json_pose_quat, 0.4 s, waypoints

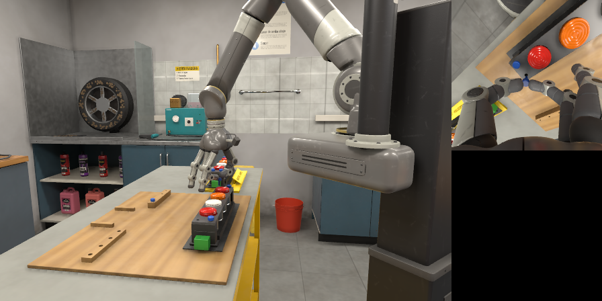R 502 140 112, 1 -5 -100, -13 99 -5, 8, tips 0 -18 158, 30 95 176, 0 13 160, -30 94 176. Base. Camera -388 689 369, 83 -54 -15, -55 -84 -1
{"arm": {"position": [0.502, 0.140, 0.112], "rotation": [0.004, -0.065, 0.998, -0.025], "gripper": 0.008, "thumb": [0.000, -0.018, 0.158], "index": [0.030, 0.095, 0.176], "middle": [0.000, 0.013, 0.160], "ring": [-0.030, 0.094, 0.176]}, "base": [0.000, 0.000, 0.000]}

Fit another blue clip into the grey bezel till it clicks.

{"arm": {"position": [0.501, 0.139, 0.110], "gripper": 0.000, "thumb": [0.000, -0.009, 0.153], "index": [0.030, 0.094, 0.176], "middle": [0.000, 0.000, 0.152]}}
